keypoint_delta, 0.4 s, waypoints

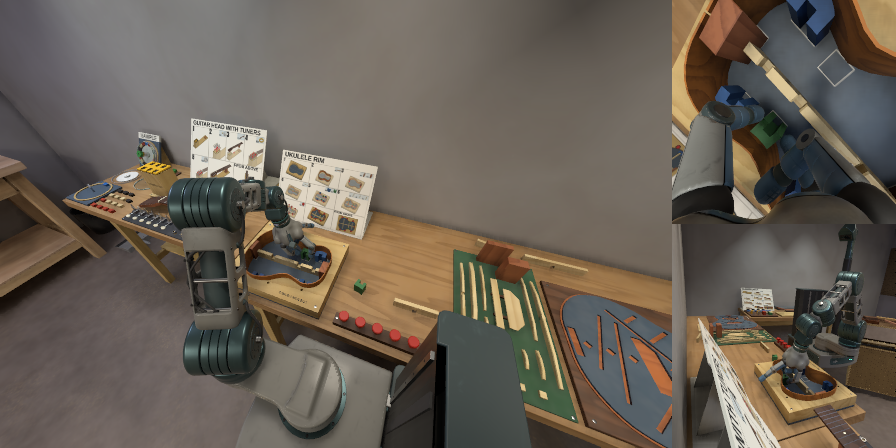R -138 655 543, 24 97 0, -91 23 36, 35, tips 0 -48 158, -24 0 99, 0 6 155, -126 0 136. Base. Head -69 43. Camera 694, 0 68 73, 100 0 0

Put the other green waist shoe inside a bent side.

R499440497503498498495501501i500500501m500501500 B500500500 E500500
